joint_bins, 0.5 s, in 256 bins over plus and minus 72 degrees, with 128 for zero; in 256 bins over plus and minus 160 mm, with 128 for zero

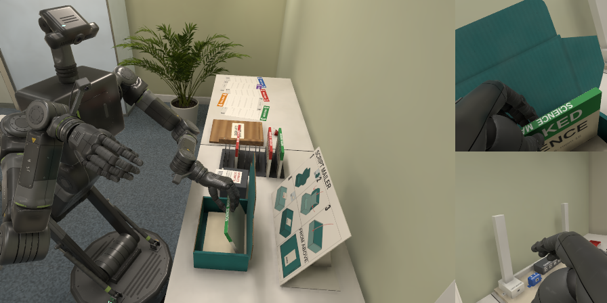R joints 58 41 -9 136 27 -105 80, 461 -270 489, 75 33 -57, 62 -66 43, 96, tips 15 -12 123, 21 106 124, 4 106 125, -13 107 122, -28 104 102. L joints 50 13 -63 93 -10 -72 81, 596 -17 156, 51 -19 -84, -86 -19 -48, 9, tips 15 -33 124, 20 -59 125, 3 -57 125, -13 -56 122, -27 -56 109. Torso joints 326. Base. Camera 827 -668 877, -29 76 -58, 92 38 4

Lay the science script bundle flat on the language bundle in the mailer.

128 128 128 128 128 128 128 255 128 128 128 128 128 128 128 128 128 128 128 128 128 128 128 125 121 128 125 134 112 127 62 128 133 128 128 123 128 128 121 128 128 121 128 128 121 128 128 128 128 128
